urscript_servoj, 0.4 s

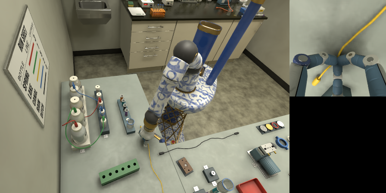R joints 9 45 -1 114 3 21 29, 470 -68 816, 0 0 -100, 75 -66 0, 0, tips 0 -9 133, 6 4 134, -6 3 134. Torso joints 586. Base. Camera 920 17 1706, -64 -20 -74, -43 89 13
servoj([0.1498, 0.7919, -0.0207, 1.9843, 0.0484, 0.3645, 0.5103])
rq_move(255)
set_thumb([0.000, -0.009, 0.133])
set_index([0.006, 0.004, 0.134])
set_middle([-0.006, 0.003, 0.134])
set_torso([0.586])
set_base([0.000, 0.000, 0.0000])

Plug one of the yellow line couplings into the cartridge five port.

servoj([0.1684, 0.7410, 0.0024, 1.9954, 0.0014, 0.4055, 0.5520])
set_thumb([0.000, 0.000, 0.128])
set_index([-0.006, -0.003, 0.125])
set_middle([0.006, -0.003, 0.124])
